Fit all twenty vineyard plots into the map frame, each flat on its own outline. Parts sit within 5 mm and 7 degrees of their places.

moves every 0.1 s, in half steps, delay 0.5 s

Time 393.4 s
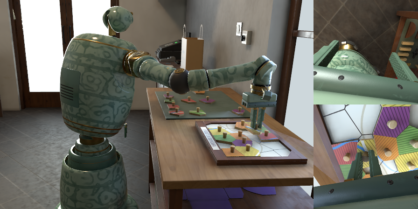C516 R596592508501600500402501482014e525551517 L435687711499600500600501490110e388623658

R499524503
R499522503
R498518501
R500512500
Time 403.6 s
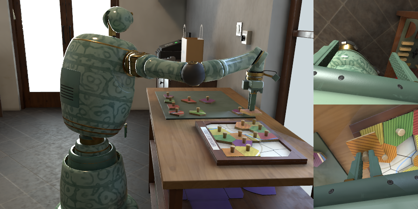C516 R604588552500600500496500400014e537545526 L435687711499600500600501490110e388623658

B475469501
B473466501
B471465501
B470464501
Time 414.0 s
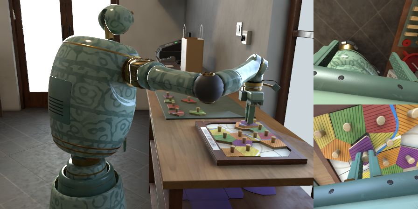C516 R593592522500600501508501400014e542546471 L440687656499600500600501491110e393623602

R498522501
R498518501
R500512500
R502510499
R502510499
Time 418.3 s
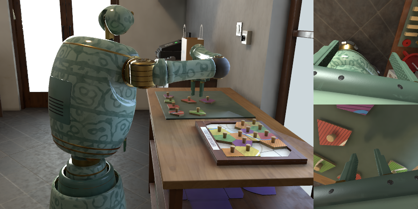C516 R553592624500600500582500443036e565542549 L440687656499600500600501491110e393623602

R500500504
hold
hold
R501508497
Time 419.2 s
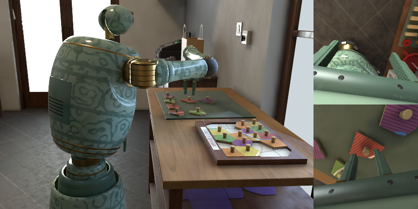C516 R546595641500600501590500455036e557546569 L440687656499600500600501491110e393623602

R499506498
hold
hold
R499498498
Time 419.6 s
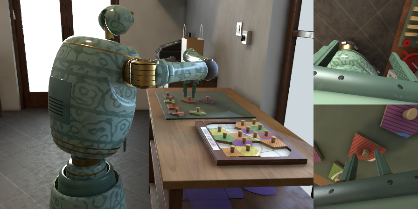C516 R546599641500600501590500455036e557548568 L440687656499600500600501491110e393623602

R499486498
R499472498
R502454492500502500500e503478494
R506444478500506500500e509470483
R514448455500514500500e520466459
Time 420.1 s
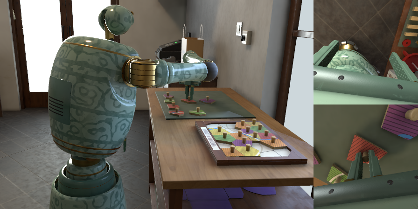C516 R546601641500600501590500455014e557550568 L440687656499600500600501491110e393623602

R520460431500522500500e530468435
R529478405500532500500e535478409
R534492386498538501500e535484388
R536498378498540501500e528492380
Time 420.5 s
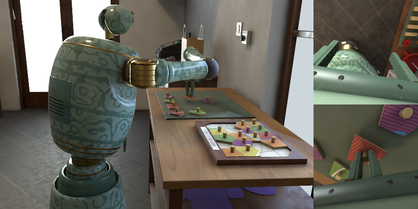C516 R547595640500600501589500454014e557547568 L440687656499600500600501491110e393623602

R538500373498540501500
R538498373498540501500
R537498371498542501500
R538500373498542501500
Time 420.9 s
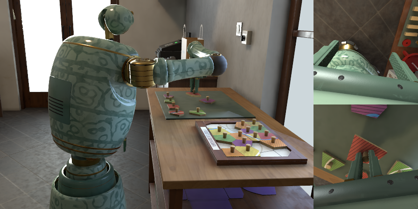C516 R552588624501600502579501439014e563541554 L440687656499600500600501491110e393623602

R539500374498542501500
R536500374497540499500
R536500374497540499500
R538500373498542501500
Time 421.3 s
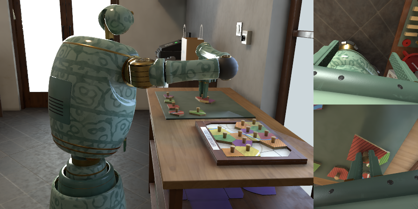C516 R560588598500600502559501419014e567539528 L440687656499600500600501491110e393623602

R538500373498542501500
R538500373498542501500
R539500374497540499500
R539500374497540499500
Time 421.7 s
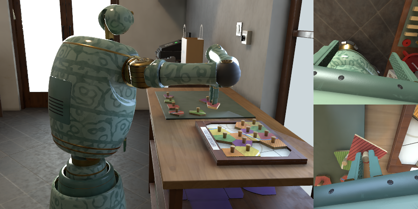C516 R568588572501600501532501405014e563541502 L440687656499600500600501491110e393623602

R540500372500542500500
R538498373500542500500e440518447
R538500373497542499500e446520457
R537500375497540499500
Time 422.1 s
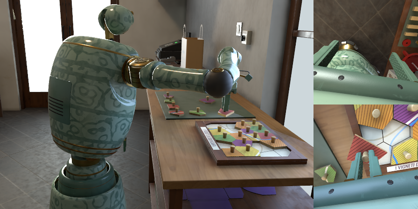C516 R576588546500600501503501400014e551544480 L440687656499600500600501491110e393623602

R538500373497540499500
R538500373499540498500e471508482
R535504376500540500500e482510489
R532506390500536500500e490510494
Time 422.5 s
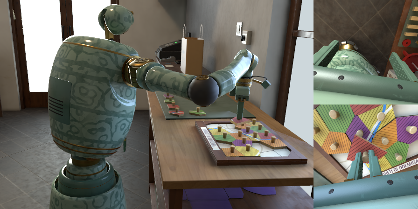C516 R584588520500600501474501404014e538548467 L440687656499600500600501491110e393623602

R526508409497530499500
R520510438497520499500
R512510461497512499500
R506510483
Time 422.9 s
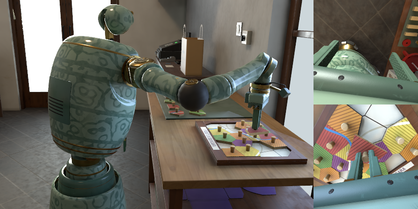C516 R592588494500600501447501415014e529550462 L440687656499600500600501491110e393623602

R501508495499502498500
R499506498
hold
R500500500
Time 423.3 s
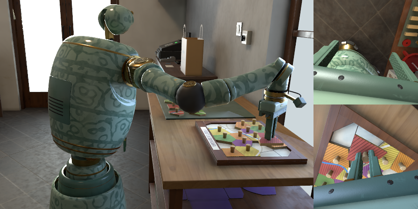C516 R597590477500600501432501427014e528551461 L440687656499600500600501491110e393623602

hold
R500500500
hold
hold
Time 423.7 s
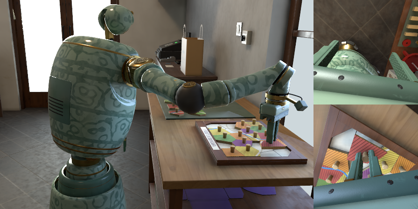C516 R598592476501600500431501428014e528552461 L440687656499600500600501491110e393623602

R500508500
R503516501
R503522501
R500522500
R500518500
R500512500
R497510499
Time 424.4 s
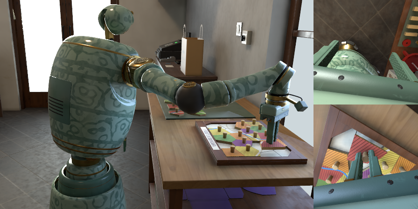C516 R598593476501600500431501428014e528552461 L440687656499600500600501491110e393623602

R496510498
R496508498
R499506498e500510500
hold
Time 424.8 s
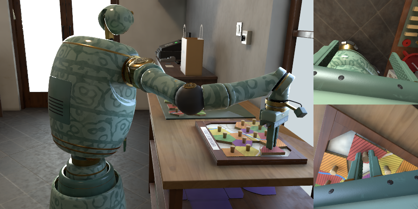C516 R598597476501600500431501428014e527553461 L440687656499600500600501491110e393623602

hold
hold
R497500499500500500522
hold
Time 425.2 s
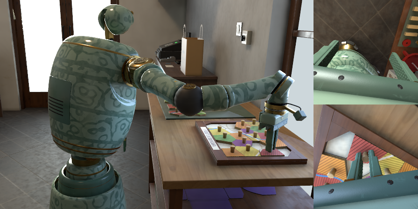C516 R598599475501600500431501428014e527553460 L440687656499600500600501491110e393623602

hold
R500498500
R500492500
R500484500
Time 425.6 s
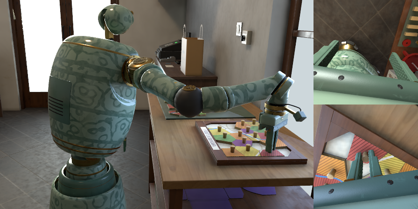C516 R598600475501600500431501428014e527555460 L440687656499600500600501491110e393623602

R498472504
R494462513500498500500
R485460530500494500500
R476466551500492500500e496492498
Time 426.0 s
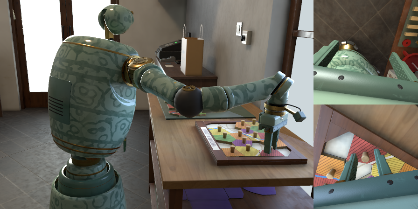C516 R598600475501600500431501428036e527555460 L440687656499600500600501491110e393623602

R465478573500488500500e496494498
R457490594500482500500e496494498
R449498608501480502500e506494503
R445500614501480502500e513494506
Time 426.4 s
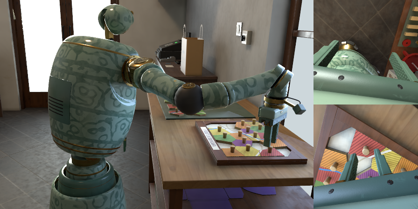C516 R597594477501600500432501427036e527553460 L440687656499600500600501491110e393623602

R447500613501480502500e524492514
R445500614501478502500e530486517
R446500616501478502500e543488526
R446500616503480501500e550486536
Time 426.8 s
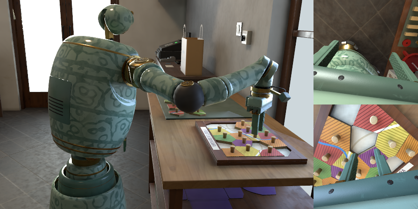C516 R589590494502600500440501420036e526551460 L440687656499600500600501491110e393623602

R446498616503480501500e559490542
R446500616501480502500
R446498616501478502500
R445500617503478501500
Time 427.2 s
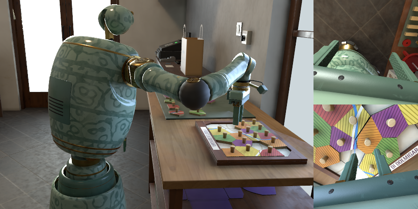C516 R578590517501600500452500412036e530549462 L440687656499600500600501491110e393623602

R445500617502480499500
R446500616502480499500
R446498616501478502500
R446498616501478502500e552480624
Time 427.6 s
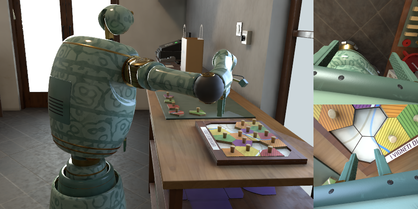C516 R567590541501600500465500406036e542547471 L440687656499600500600501491110e393623602

R445498617503480501500
R446498616503480501500
R446500616503480501500
R446500616502480499500
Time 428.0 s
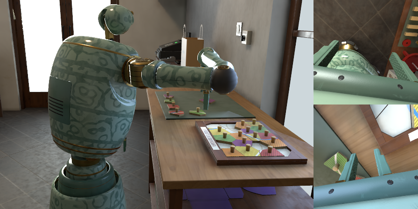C516 R555590565501600500480500402036e557544490 L440687656499600500600501491110e393623602

R445502617502478499500
R446506616503478501500
R446510616503480501500e473512626
R446512616502480499500e464518622
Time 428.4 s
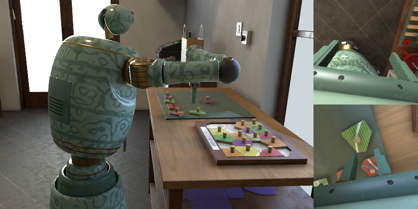C516 R544590589500600500495500400036e566540516 L440687656499600500600501491110e393623602

R450514607502480499500
R457514591503484501500
R468512569503488501500
R478508547502492499500
